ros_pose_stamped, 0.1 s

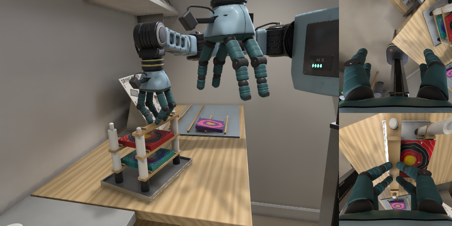R 552 -210 190, -1 -2 -100, 57 -82 1, 7, tips 18 -14 130, 19 9 129, -19 8 131, -19 -14 131. L 498 41 303, 0 0 -100, 0 -100 0, 112, tips 19 66 131, 19 -66 131, -19 -66 131, -19 66 131. Base. Camera 762 385 372, -37 -89 -26, -91 40 -6
right_pose: {position: {x: 0.5516, y: -0.2099, z: 0.1898}, orientation: {x: 0.954, y: 0.301, z: -0.007, w: 0.010}}
right_gripper: {position: 0.0068}
right_thumb: {thumb_x: 0.0182, thumb_y: -0.0138, thumb_z: 0.1298}
right_index: {index_x: 0.0186, index_y: 0.0092, index_z: 0.1295}
right_middle: {middle_x: -0.0186, middle_y: 0.0085, middle_z: 0.1312}
right_ring: {ring_x: -0.0186, ring_y: -0.0140, ring_z: 0.1306}
left_pose: {position: {x: 0.4976, y: 0.0407, z: 0.3026}, orientation: {x: -1.000, y: 0.000, z: 0.001, w: 0.001}}
left_gripper: {position: 0.1117}
left_thumb: {thumb_x: 0.0186, thumb_y: 0.0661, thumb_z: 0.1310}
left_index: {index_x: 0.0186, index_y: -0.0661, index_z: 0.1310}
left_middle: {middle_x: -0.0186, middle_y: -0.0661, middle_z: 0.1310}
left_ring: {ring_x: -0.0186, ring_y: 0.0661, ring_z: 0.1310}
base: {forward: 0.0000, left: 0.0000, turn_left: 0.000}

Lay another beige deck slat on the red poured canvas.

right_pose: {position: {x: 0.5514, y: -0.2097, z: 0.1899}, orientation: {x: 0.954, y: 0.300, z: -0.006, w: 0.009}}
right_gripper: {position: 0.0000}
right_thumb: {thumb_x: 0.0182, thumb_y: -0.0148, thumb_z: 0.1293}
right_index: {index_x: 0.0186, index_y: 0.0107, index_z: 0.1285}
right_middle: {middle_x: -0.0186, middle_y: 0.0084, middle_z: 0.1282}
right_ring: {ring_x: -0.0186, ring_y: -0.0115, ring_z: 0.1285}
left_pose: {position: {x: 0.4974, y: 0.0409, z: 0.3028}, orientation: {x: -1.000, y: 0.000, z: 0.001, w: 0.001}}
base: {forward: 0.0000, left: 0.0002, turn_left: 0.000}
